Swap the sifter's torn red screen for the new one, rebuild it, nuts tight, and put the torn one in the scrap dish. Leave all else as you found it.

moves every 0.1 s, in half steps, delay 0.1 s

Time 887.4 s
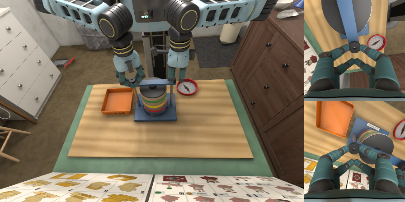C554 R472594342500600500599500514020t518482631i519517631m481505627r481494627e410532389 L514595343500600501545499589019t519518631i519482631m481495626r481506627e580551380

R488498505500578500500t500499500i500501500m500501500r500499500 L492498493500578502500t500501500i500499500m500499500r500501500
R494498504500540500500t500497500i500502500m500502500r500498500 L496498498500538502500t500502500i500498500m500498500r500502500
Rt500496500i500504500m500504500r500496500 L498500502500514500500t500504500i500496500m500496500r500504500
Rt500493500i500506500m500512502r500489502 Lt500506500i500494500m500489502r500510502
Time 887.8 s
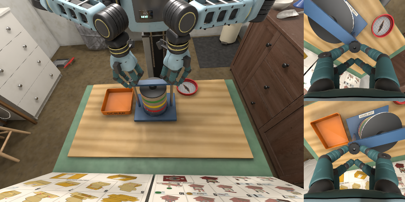C554 R470594343500600500595500468024t518480631i519520631m481507627r481492627e410531390 L513595341500600501580500560024t519520631i519480631m481493627r481508627e579551379

Rt500496501m500514503r500487503 L500500502m500486503r500512503
Ri500503500m500513503r500488503 Lt500502500i500497500m500487503r500512503
Rr500492502 Lm500491502r500508502
R504498502500470500500t500501500m500505501r500495501 L504498506498470500500r500505502
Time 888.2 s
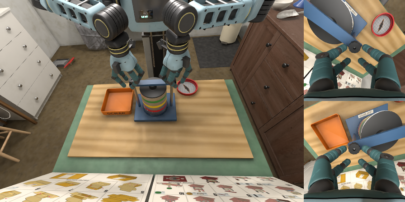C554 R470594342500600500595500467034t518475631i519525631m481520630r481480630e410531390 L513595341500600501580499560034t519525631i519475631m481480630r481520630e578551379

R512498501500422500500e508506494 L509498513498424500500m500497501r500503501
R518500503500382500500e511510489 L511498517498382500500m500498501
R522500505498364500500 L509500521500364500500
R521500511498358500500 L505500524500358502500r500501500
